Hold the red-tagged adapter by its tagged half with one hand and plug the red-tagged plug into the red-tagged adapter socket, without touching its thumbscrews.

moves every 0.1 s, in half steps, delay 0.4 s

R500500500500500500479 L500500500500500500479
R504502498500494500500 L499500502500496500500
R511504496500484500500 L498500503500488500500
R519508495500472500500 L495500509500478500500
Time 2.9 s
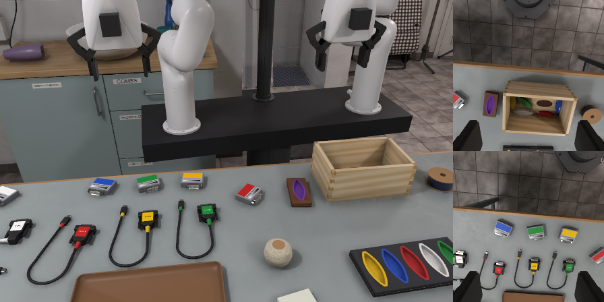C532 R448564432500600500598500519089e485508531 L562567448500600500598500519089e614508541

R526510492500462500500 L494500511500472500500
R535512491500452500500 L492500514502464501500
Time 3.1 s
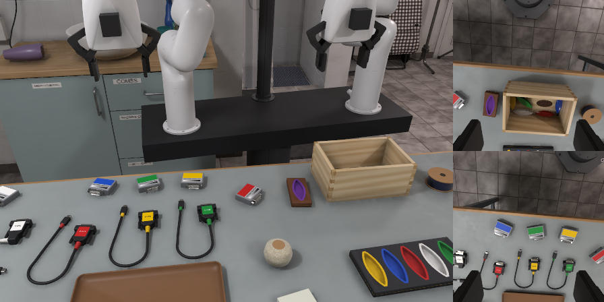C532 R448564432500600500598500521074e485508532 L562567448500600500598500520074e614508541

R540514488500442500500 L491500515502456501500
R547518488500430500500 L490500520502448501500
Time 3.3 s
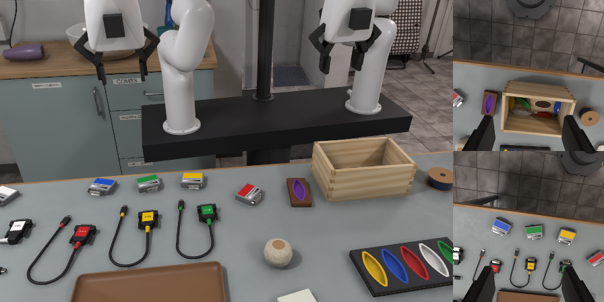C532 R450565431500600500595500530068e484508532 L562567449500600500596500528068e614508542

R552522485500422500500 L487500523502440501500
R559526482500414500500 L486504525505434504500
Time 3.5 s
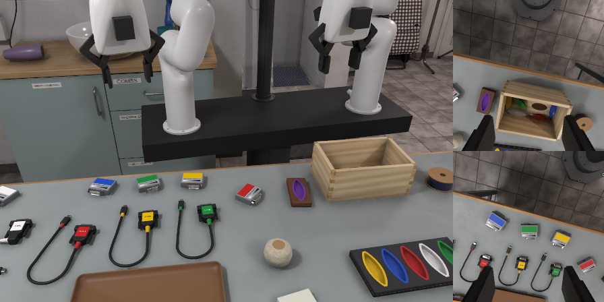C532 R453566430500600500589500546068e483507532 L561567450500600500592500539068e614508543

R560526481500410500500 L484502523504432505500
R561528484500408500500 L486502525505430506500
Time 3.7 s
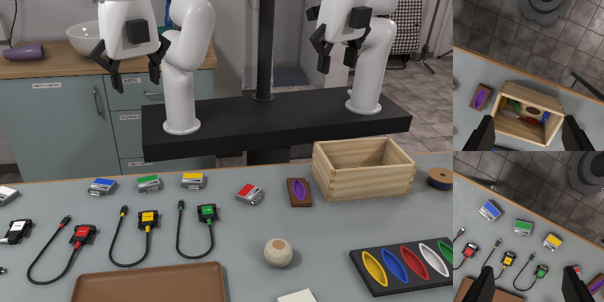C532 R458568429500600500575500566068e481507533 L560567452499600501583500556068e615508544

R561530484498406499500 L485502526504430508500
R562532482498406499500 L485506526503430510500
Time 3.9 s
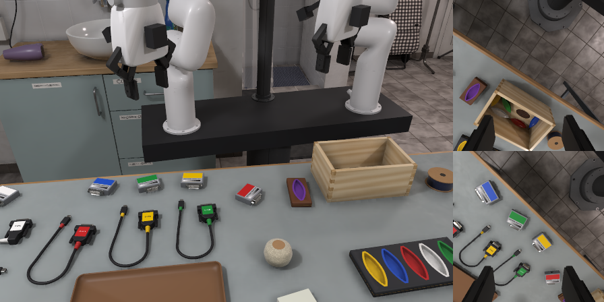C532 R464570427500600500551500586068e479506532 L559567455498600502567500574068e615507545

R559532482500406500500 L483504525501430511500
R559532482500408500500 L483506525501430511500
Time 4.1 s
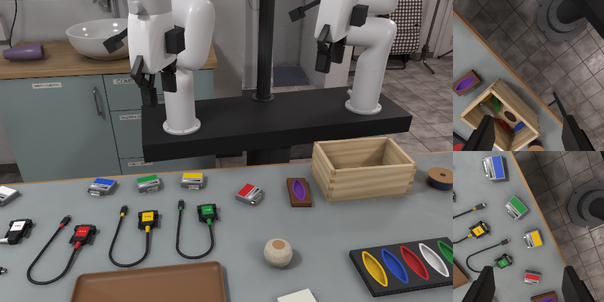C532 R470573425500600501520499598068e476506531 L557567457495600502547500588068e615507547

R558534484498408499500 L486506525500430513500
R558540484498406499500 L484506523496430515500
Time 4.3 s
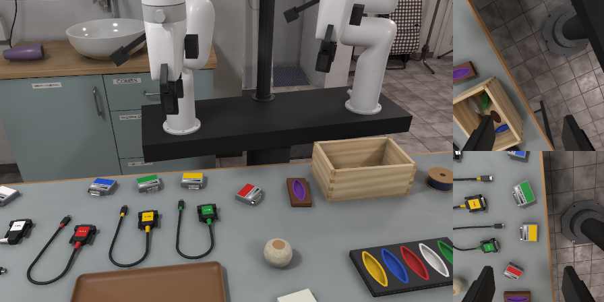C532 R477577423500600500485500599068e474505529 L556568460492600502522500597068e617506550

R555540484500408500500 L486508522495430516500
R553542483500408500500 L486512522493428515500
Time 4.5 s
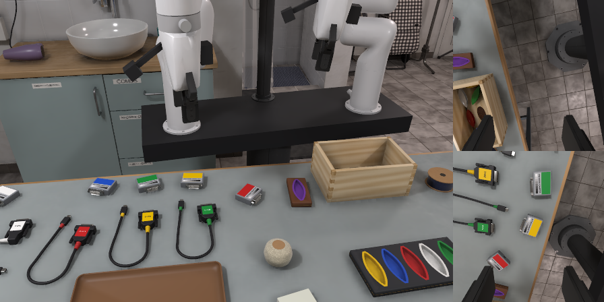C532 R483580421500600501454499589068e471505526 L554569463488599500497500600068e618505554

R551544483498408499500 L486512522491428515500
R548548487498406499500e473510454 L486514522486430515500
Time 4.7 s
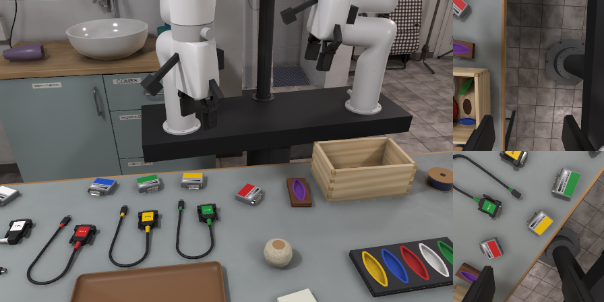C532 R489584420500600500427500568068e468505523 L552569465483598495472500596068e620505559

R547552488497406500500 L489518517485430513500
R537552488497412500500 L492520514483432512500
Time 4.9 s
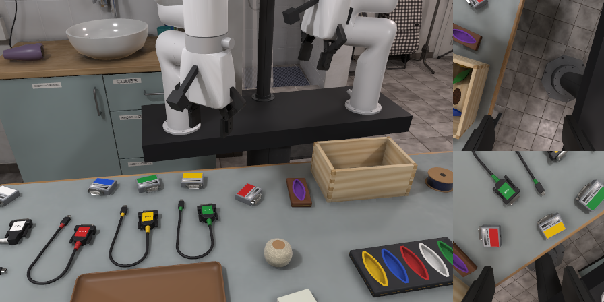C532 R494588418500600501408500540068e466506518 L551570467480597488448500585068e621504564

R532552492500418500500 L493518512481438508500
R523548493500426500500 L495518509482446507500
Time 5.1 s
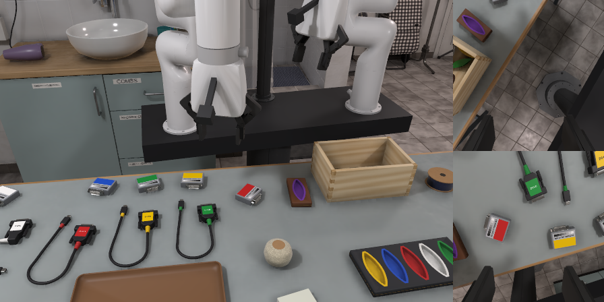C532 R500594416500600501400500507068e463507513 L549572470479596479428500569068e623505570

R518546493498434499500 L495518506484452505500
R514540498498446499500 L500516503485458503500
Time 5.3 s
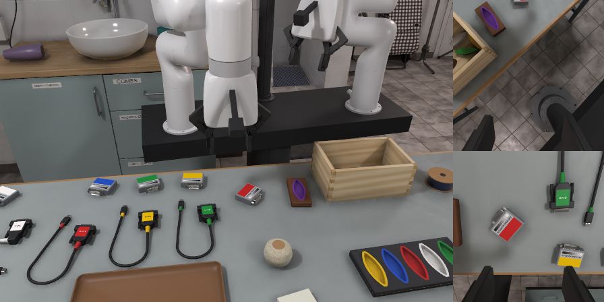C532 R504599415500600500403500474068e460508508 L548574471482593469413500549068e623505575

R508534499500454500500 L499514502486464502500
R501526498500464500500e483512479 L500510500489470501500
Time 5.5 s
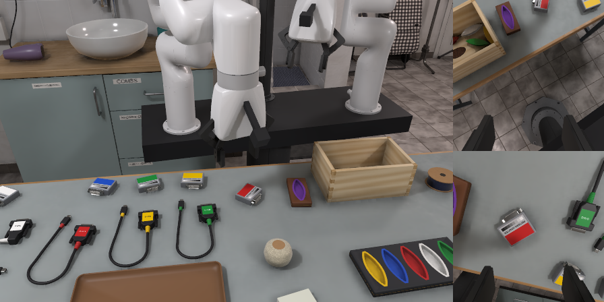C532 R506604414500600501414500449068e457510503 L548576472487591460405500531068e622506578

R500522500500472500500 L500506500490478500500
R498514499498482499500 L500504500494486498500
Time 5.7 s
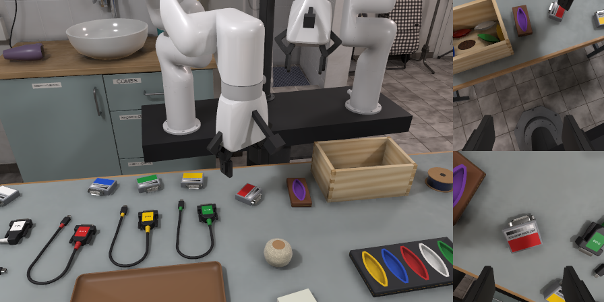C532 R508609414500600500427500432068e456512500 L548577472492588453401500516068e620506580

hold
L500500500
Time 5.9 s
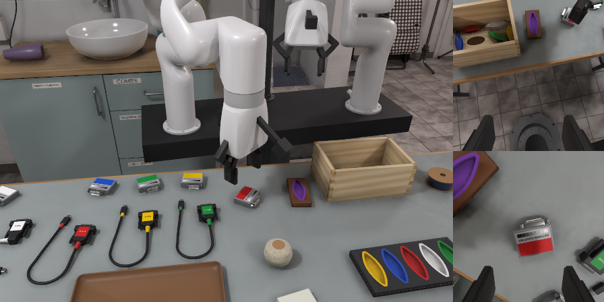C532 R508611414500600500437500422068e454513498 L548579472497586449400499504068e618507581

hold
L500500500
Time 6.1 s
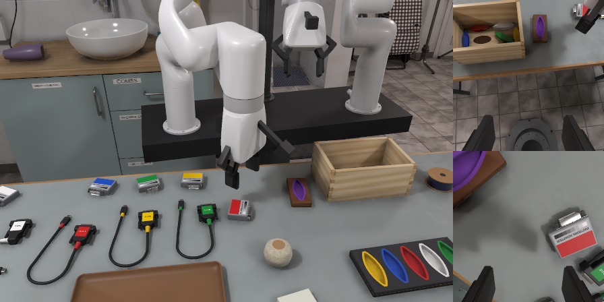C532 R508613414500600500443500418068e453514497 L548579472501585447400500498068e617507581

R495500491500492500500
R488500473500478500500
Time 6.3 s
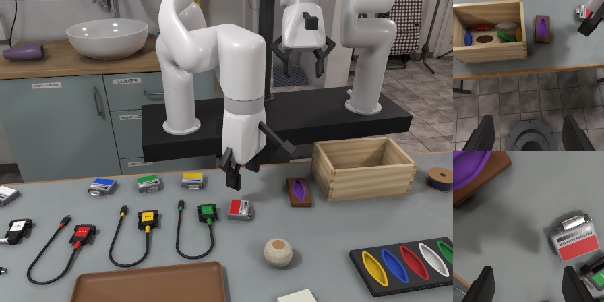C532 R508613414500600500444500417068e453513497 L548579472501585447400500498068e617507581

R480500457500464500500
R477500447502454501500
R479498449500454500500
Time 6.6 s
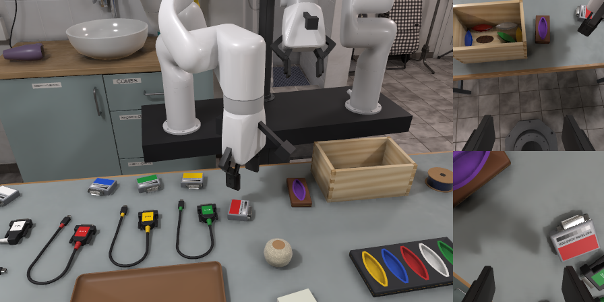C532 R508613414500600500444500417068e453514496 L548579472501585447400500498068e617507581

R481500455500462500500
R485500471499476502500
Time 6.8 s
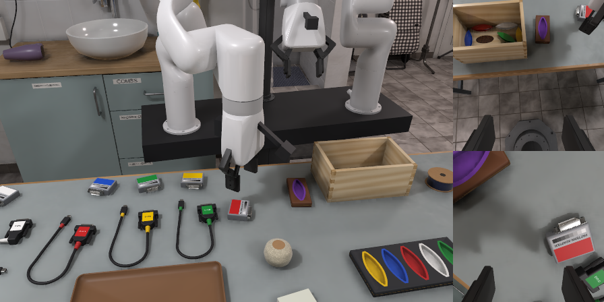C532 R506613410500600500453500412068e451516493 L548579472501585447400500498068e617507581

R495500486499488502500
R500500500
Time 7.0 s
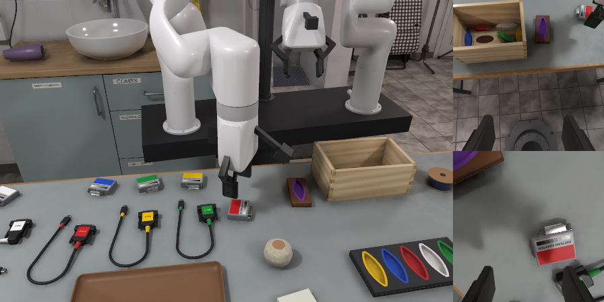C532 R504613404500600500469500405068e449519489 L548579472501585447400500498068e617507581

hold
hold
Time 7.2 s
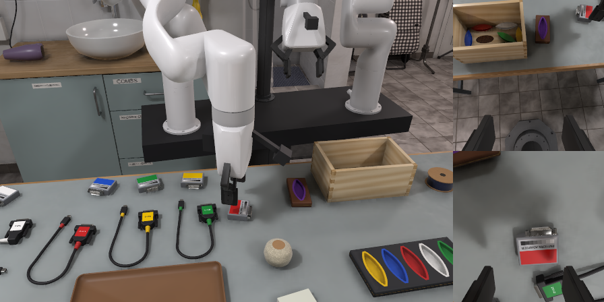C532 R502613400500600500481500402068e448521487 L548579472501585447400500498068e617507581

R500510500
R501524498
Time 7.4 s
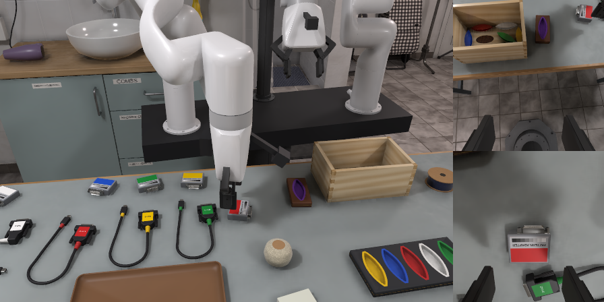C532 R502613399500600500484500401068e448521486 L548579472501585447400500498068e617507581

R502536501
R502534501500500500491
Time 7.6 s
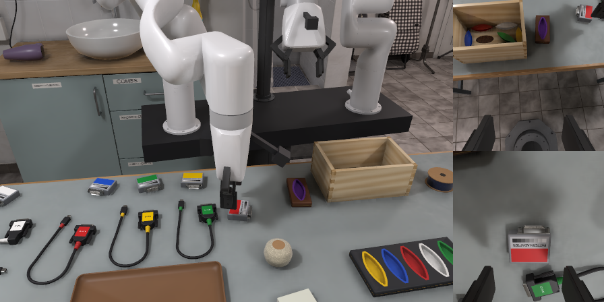C532 R502613400500600500484500401068e448521486 L548579472501585447400500498068e617507581

R502528501
R500520497500500500486
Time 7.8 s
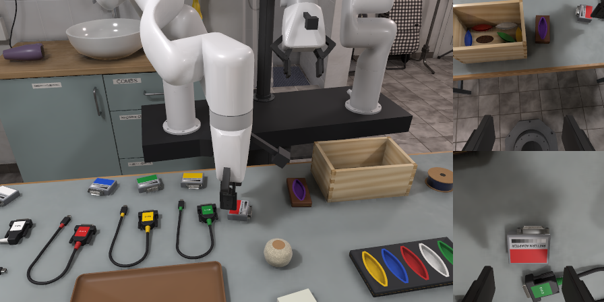C532 R502616399500600500484500401068e448522486 L548579472501585447400500498068e617507581

R500512500
R500504500498500499460
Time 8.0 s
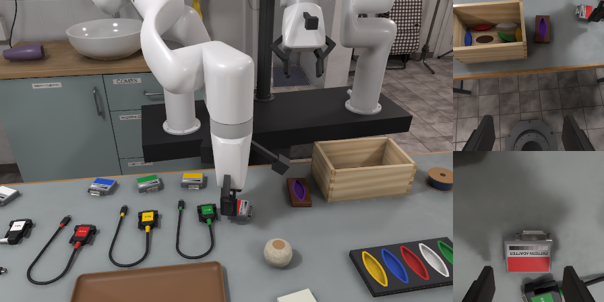C532 R502619400500600500484500401065e448523484 L548579472501585447400500498068e617507581

R500500500498500499460
R500500500500500500490
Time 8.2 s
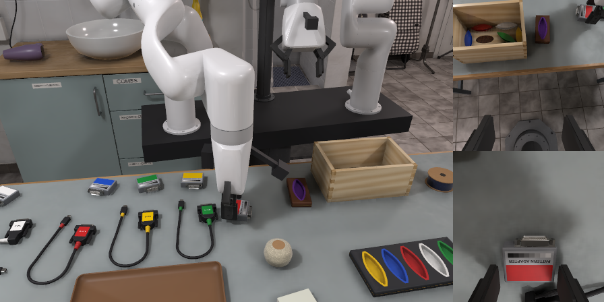C532 R502621399499600500484500401052e448524483 L548579472501585447400500498068e617507581

R500500500500500500490
R500500500500500500490
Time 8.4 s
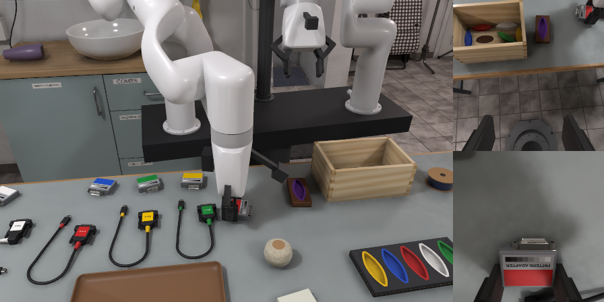C532 R502622399500600500484500401050e448524483 L548579472501585447400500498068e617507581

R502494504500508500500
R504486508500518500500e500494507
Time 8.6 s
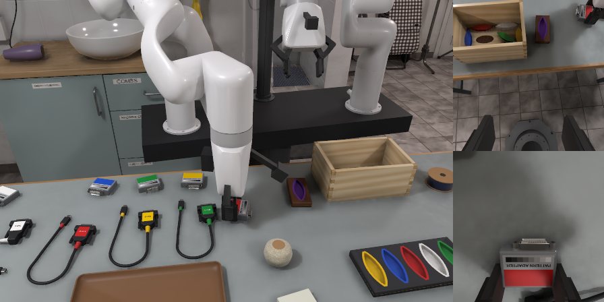C532 R502622399500600500484500401049e448524483 L548579472501585447400500498068e617507581

R511478521500532500500
R519478537500548500500
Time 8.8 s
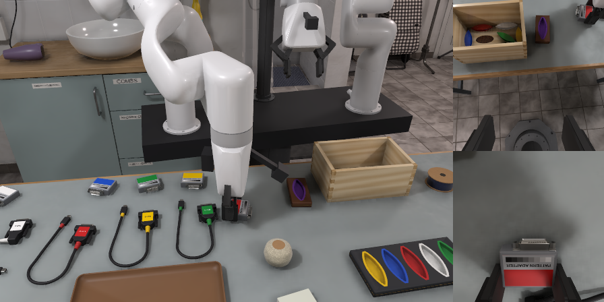C532 R502622399500600500484500401049e448524483 L548579472501585447400500498068e617507581

R528480552500560500500
R532486560500568500500
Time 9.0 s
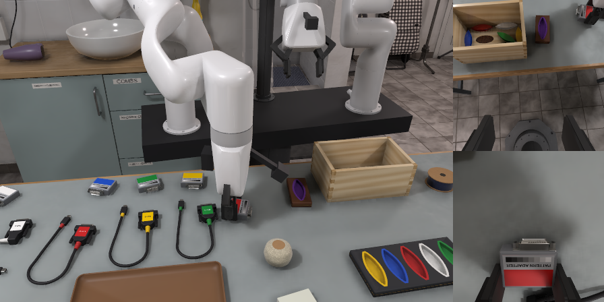C532 R503621400500600500478500402049e448523484 L548579472501585447400500498068e617507581

R530494563500570500500
R533498566500570500500
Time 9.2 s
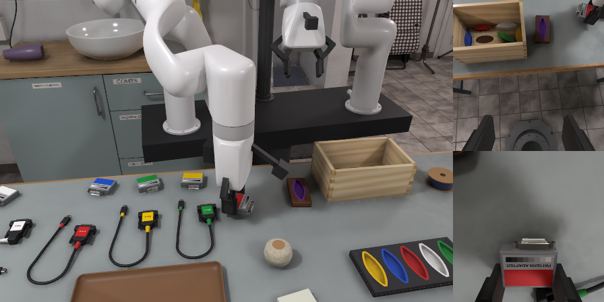C532 R504618404500600500462500407049e449520487 L548579472501585447400500498068e617507581

R534502564501570498500
R534508564501570498500
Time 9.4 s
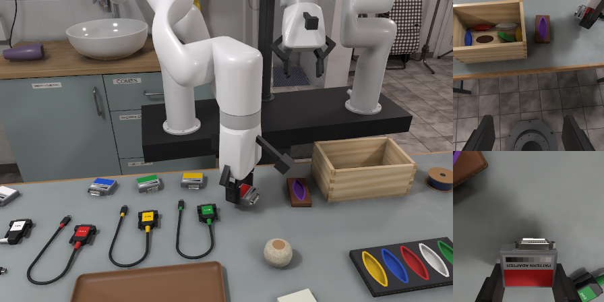C532 R508617410500600500441500419049e453516492 L548579472501585447400500498068e617507581

R529512558500566500500
R525518552500560500500
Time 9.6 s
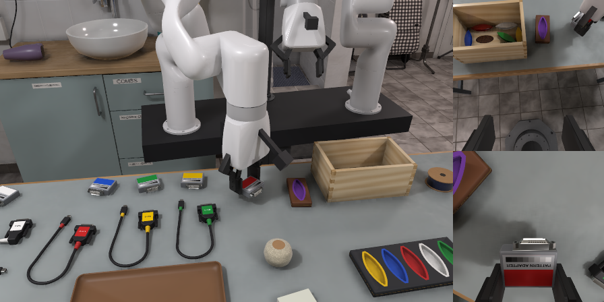C532 R511617417499600499422499437049e456513498 L548579472501585447400500498068e617507581

R519520537500548500500
R510522523501536498513
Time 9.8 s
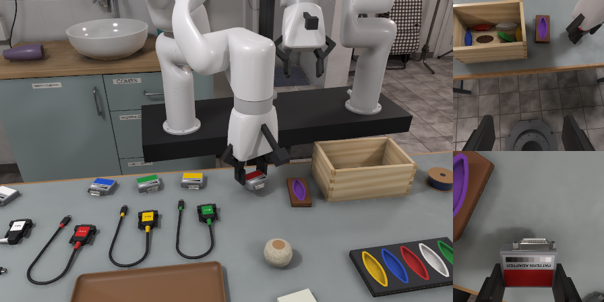C532 R515617423500600500409500459049e460510502 L548579472501585447400500498068e617507581

R505514509500520500500
R502506504500508500500
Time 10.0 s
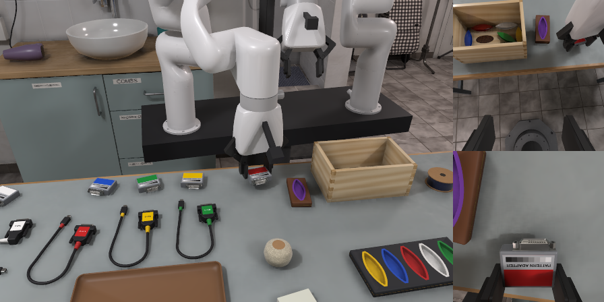C532 R518619429500600500402500480049e462509506 L548579472501585447400500498068e617507581

hold
hold
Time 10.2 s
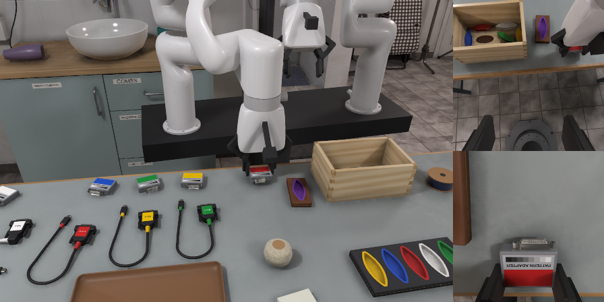C532 R519621432500600500400500494051e463509506 L548579472501585447400500498068e617507581

R497490498
R495474496
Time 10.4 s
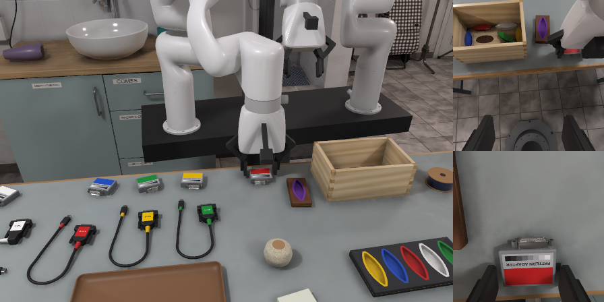C532 R519622432500600500400500498062e463509506 L548579472501585447400500498068e617507581

R481454488
R465442480
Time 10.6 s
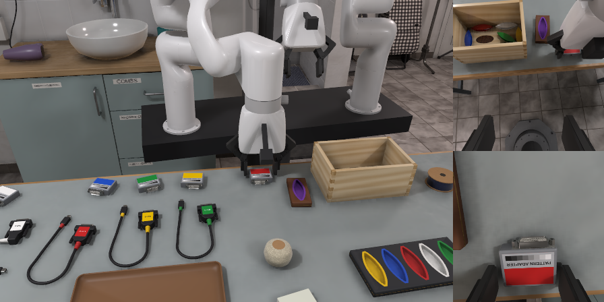C532 R519622432500600500400500498062e463509506 L548579472501585447400500498068e617507581

R434438464500502500500
R409444450
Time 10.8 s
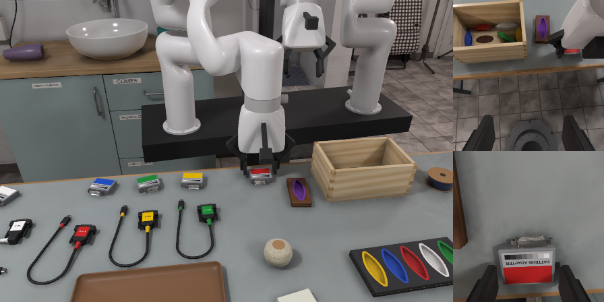C532 R518620432500600500400500498062e464508508 L548579472501585447400500498068e617507581

R389454437500504500500 L490500493
R383466435500504500494 L478500483
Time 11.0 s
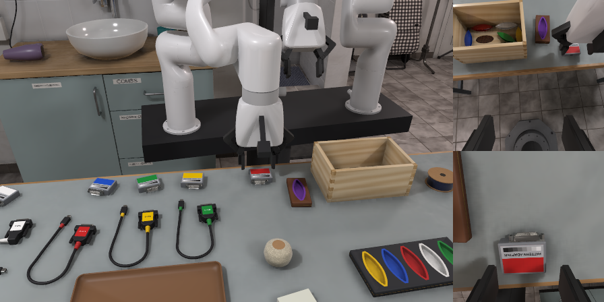C532 R515614430500600500400500498062e465507512 L548579472501585447400500498068e617507581

R382476434 L457504467497500500500
R377484433500502500500e457510464 L439510451494500501500
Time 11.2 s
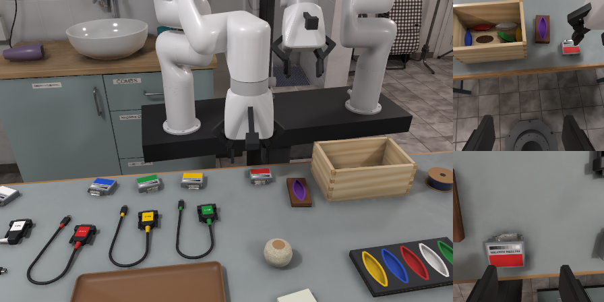C532 R506608425500600499400500498062e465506515 L548579472501585447400500498068e617507581

R376492432500504500500e449514458 L426520438490500500500
R379498434e447518454 L427526431486500499500
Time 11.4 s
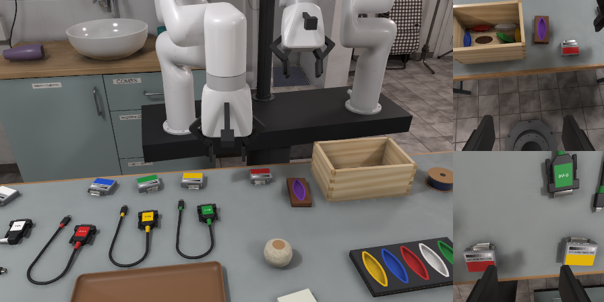C532 R494604418500600499400500500060e464506515 L546579471501585447400500498068e616506578

R381500431499502502500e447524451 L429538428480500500500e502524340
R377510433499504502500e443530449 L437550424472500501500
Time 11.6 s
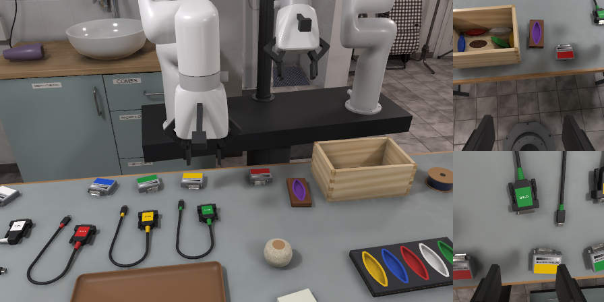C532 R481602411500600499400500500056e460507511 L539580466501584445400500498068e614505569

R384516438 L447570431467500500500
R390520440497504500500 L459582435460500499500
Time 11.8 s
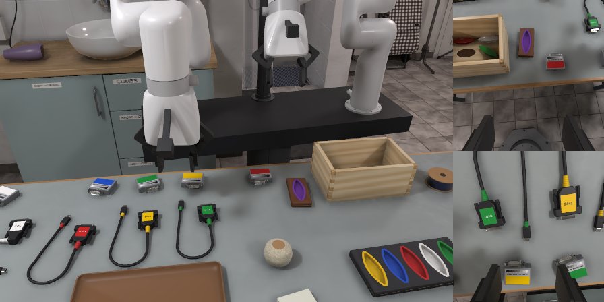C532 R469601405500600499400500501056e454509507 L532583459502581442400501498068e614506553

R406528448 L476584443458500498500
R425530457 L485582458458502498500
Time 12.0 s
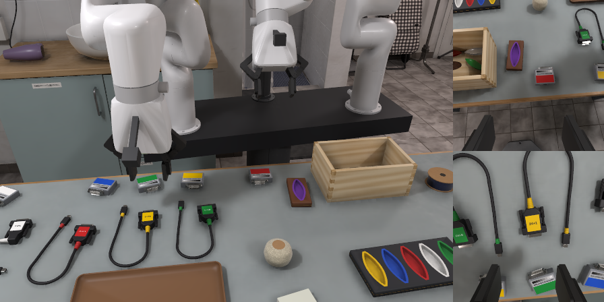C532 R456602398500600499400500502056e448512501 L525588451502576435400500497068e613510538

R449534471500502500500 L492564468463502499500
R467534480499502502500 L499550479470502500500
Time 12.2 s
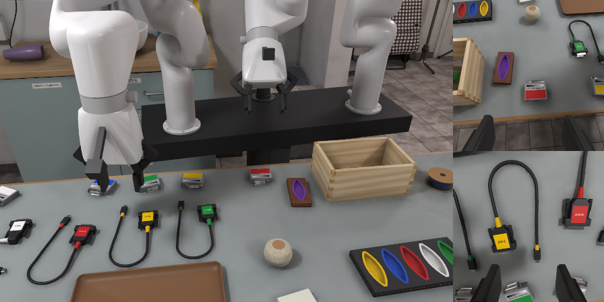C532 R444604392500600498400500504056e443516496 L521596444503567426400500497068e609515528

R487526490 L499528489480502500500
hold
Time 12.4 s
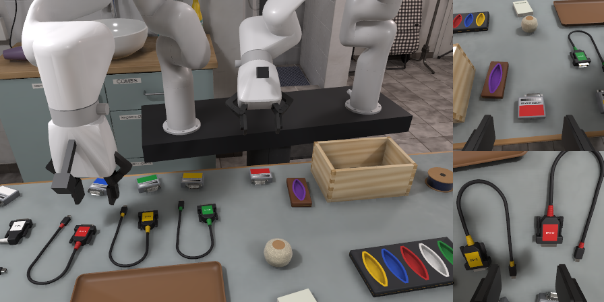C532 R436608387500600498400500504056e439520492 L519604439503556417400500497068e604520523

hold
hold
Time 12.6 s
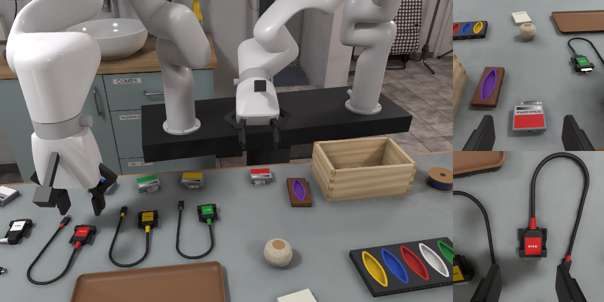C532 R432611385500600498400500505056e437523489 L519610436502547412400500497068e601523520

hold
hold
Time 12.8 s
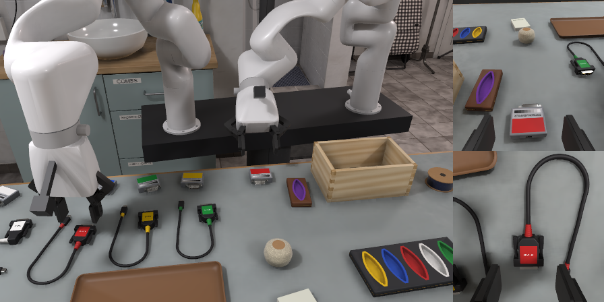C532 R431613384500600498400500505056e437523489 L519611436502544410400500498068e599524519

hold
hold
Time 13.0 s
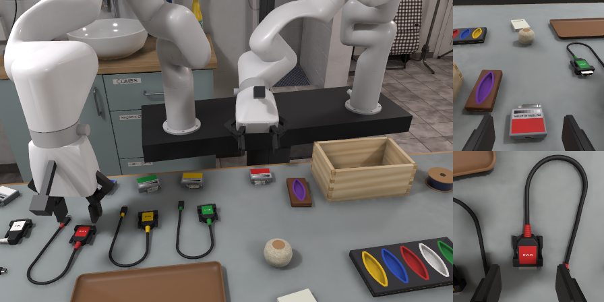C532 R431613384500600498400500505056e437523489 L519611436502544410400500498068e599524519

hold
R503512500 L501516488500498500500
R502526501 L500530477500496500500
R502536501 L501540476500494500500
R499528502500500500492 L498532486499494502491
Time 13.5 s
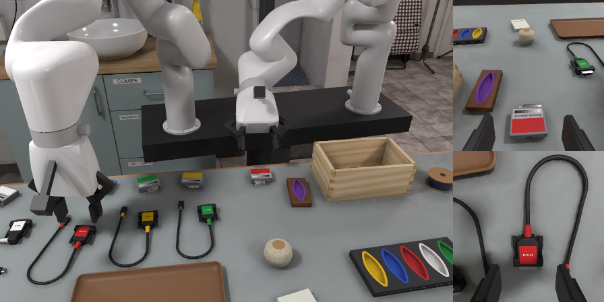C532 R431613384500600498400500505056e437523489 L519611436502544410400500498068e599524519

R500518500 L496528495
R502516501 L504520495
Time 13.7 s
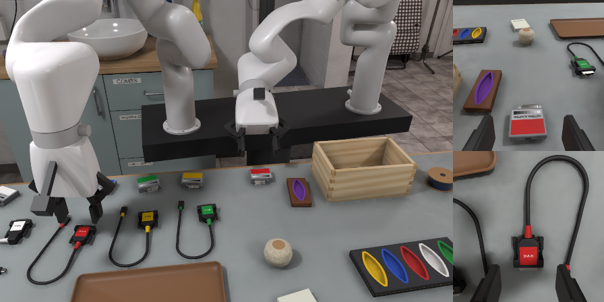C532 R432615384500600498400500505056e437524488 L519614434503544410400500496068e598526517

R500510500 L500508497500498500500
L498504503
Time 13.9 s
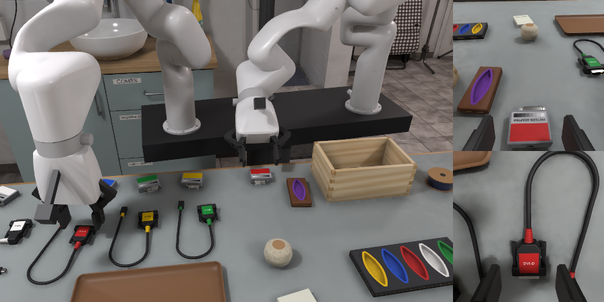C532 R432618384500600498400500505056e436524487 L518618432505544410400500494067e596529515

hold
R500498500500498500492 L501498498500500500492
